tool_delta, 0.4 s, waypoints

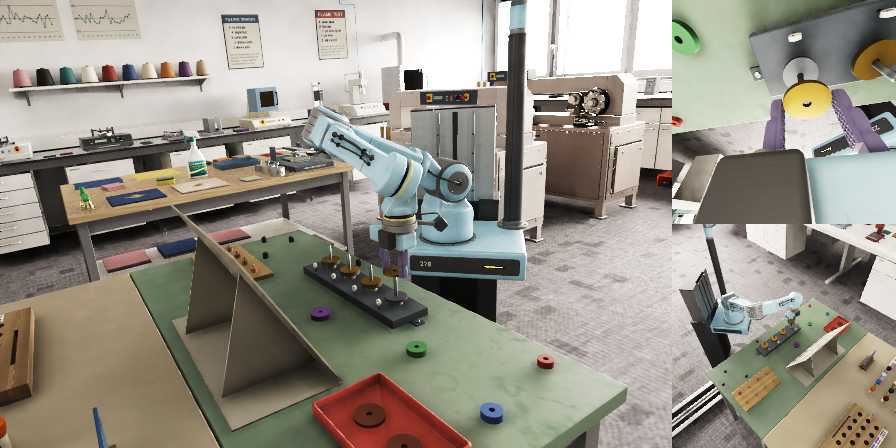R 104 379 883, 0 100 0, -52 0 85, 47. Base. Camera 481, -2 29 96, 100 8 0

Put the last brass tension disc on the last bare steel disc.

R500500507500500500490
